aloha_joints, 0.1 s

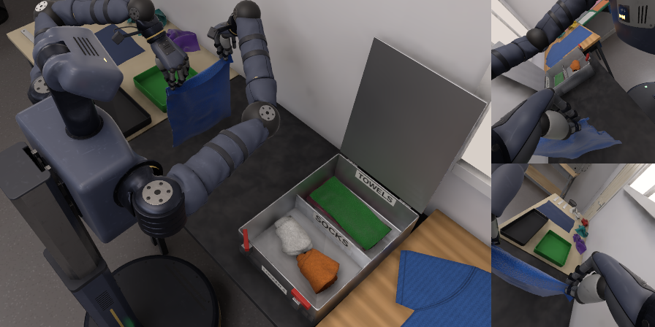R joints 88 -3 -65 57 89 -77 -26, 571 151 1137, 0 0 -100, 11 99 0, 0, tips 15 37 125, 21 52 126, 5 54 126, -12 47 122, -28 49 109. L joints 96 65 -77 126 118 -69 -26, 375 155 1137, 0 0 -100, -7 100 0, 0, tips 14 -37 126, 21 -52 126, 3 -49 125, -13 -47 121, -28 -49 109. Torso joints 737. Base. Camera -147 -738 2062, 41 45 -79, 73 -68 -1
[1.669, 1.143, -1.346, 2.191, 2.064, -1.210, -0.445, 0.00, 0.014, -0.037, 0.126, 0.021, -0.052, 0.126, 0.003, -0.049, 0.125, -0.013, -0.047, 0.121, -0.028, -0.049, 0.109, 1.530, -0.055, -1.126, 1.002, 1.562, -1.338, -0.448, 0.00, 0.015, 0.037, 0.125, 0.021, 0.052, 0.126, 0.005, 0.054, 0.126, -0.012, 0.047, 0.122, -0.028, 0.049, 0.109, 0.737, 0.000, 0.000, 0.000]

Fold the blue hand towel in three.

[1.669, 1.142, -1.346, 2.190, 2.064, -1.211, -0.446, 0.00, 0.019, -0.074, 0.108, 0.019, -0.032, 0.117, 0.005, -0.042, 0.121, -0.012, -0.047, 0.122, -0.028, -0.049, 0.109, 1.529, -0.054, -1.125, 1.003, 1.561, -1.338, -0.448, 0.00, 0.019, 0.073, 0.109, 0.019, 0.033, 0.117, 0.005, 0.043, 0.121, -0.012, 0.047, 0.122, -0.028, 0.049, 0.109, 0.737, 0.000, 0.000, 0.000]
